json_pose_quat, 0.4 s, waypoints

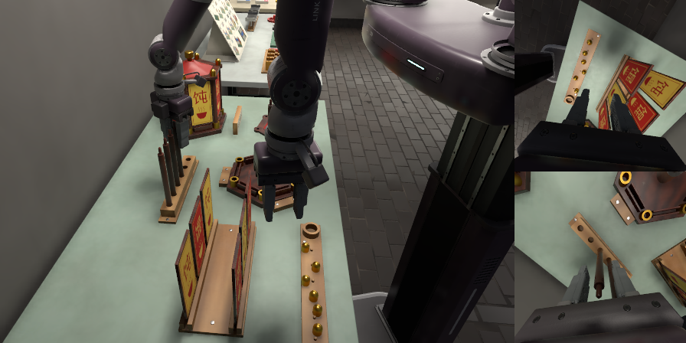R 553 -253 150, 1 0 -100, -69 72 -1, 42. L 375 140 230, 1 0 -100, 100 -4 1, 40. Base. Camera 510 582 646, -16 -79 -59, -98 19 1
{"right": {"position": [0.553, -0.253, 0.150], "rotation": [0.004, -0.374, 0.927, -0.004], "gripper": 0.042}, "left": {"position": [0.375, 0.140, 0.230], "rotation": [0.003, 0.720, 0.694, 0.002], "gripper": 0.040}, "base": [0.000, 0.000, 0.000]}

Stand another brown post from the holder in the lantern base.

{"right": {"rotation": [0.004, -0.374, 0.927, -0.003], "gripper": 0.002}, "left": {"position": [0.376, 0.140, 0.230]}}
